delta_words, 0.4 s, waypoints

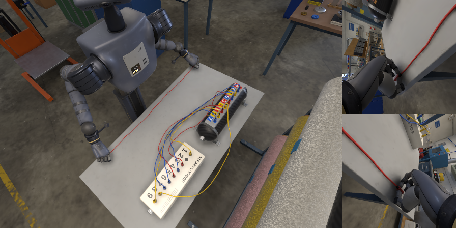R -473 981 301, -25 91 -34, 78 -2 -62, 2, tips 17 35 105, 18 60 106, 7 43 66, -10 40 59, -21 40 54. L 114 980 1036, 28 91 32, -77 2 63, 2, tips 17 -33 106, 18 -58 107, 6 -43 73, -10 -40 65, -21 -39 59. Base. Camera 978, -6 85 52, 100 8 0

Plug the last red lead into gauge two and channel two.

R up 1 open 4t500496502i499503502m500500505r500501504l500500502 L left 1 down 2 away 1 tipaway 0 close 2t501497499i501504499m500500496r500500496l501500496 B500500500
